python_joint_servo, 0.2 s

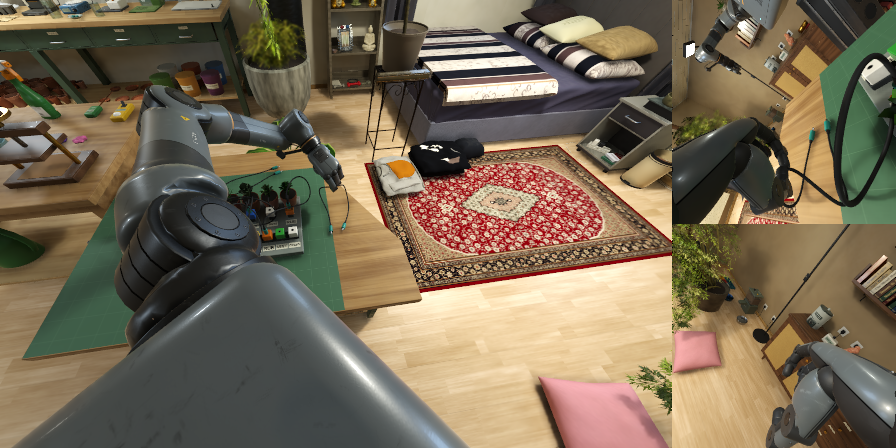R joints 135 94 -131 121 -90 106 -40, 391 -338 298, -1 0 -100, -20 -98 0, 28, tips 17 16 108, 27 77 109, 6 44 75, -13 40 67. L joints 44 85 -84 68 -16 74 33, 487 418 85, 23 -26 -94, 20 96 -21, 0, tips 17 -39 108, 24 -51 109, 6 -45 63, -14 -43 56. Torso joints 617. Base. Head 43 54. Camera 103 50 621, 42 40 -81, 68 -73 0
right.servo_j([2.356, 1.645, -2.282, 2.119, -1.575, 1.856, -0.703])
right.gripper.move(0.028)
right.move_thumb(0.017, 0.016, 0.108)
right.move_index(0.027, 0.077, 0.109)
right.move_middle(0.006, 0.044, 0.075)
right.move_ring(-0.013, 0.040, 0.067)
left.servo_j([0.772, 1.490, -1.464, 1.179, -0.287, 1.297, 0.582])
left.gripper.move(0.000)
left.move_thumb(0.017, -0.039, 0.108)
left.move_index(0.024, -0.051, 0.109)
left.move_middle(0.006, -0.045, 0.063)
left.move_ring(-0.014, -0.043, 0.056)
torso.move(0.617)
base.move(0.000, 0.000, 0.000)
head.move(0.752, 0.951)

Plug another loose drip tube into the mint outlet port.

right.move_index(0.026, 0.077, 0.108)
left.servo_j([0.754, 1.430, -1.479, 1.110, -0.318, 1.226, 0.577])
left.move_thumb(0.019, -0.051, 0.101)
left.move_index(0.023, -0.040, 0.101)
left.move_middle(0.006, -0.045, 0.064)
left.move_ring(-0.013, -0.043, 0.056)
